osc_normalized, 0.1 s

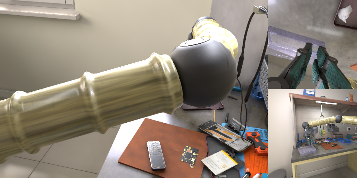R 794 -420 70, -19 43 -88, -91 -42 0, 13. Camera -14 -713 563, 74 41 -53, 48 -88 0

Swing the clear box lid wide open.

[-0.009, 0.021, 0.048, -0.133, -0.059, -0.001, 0.82]
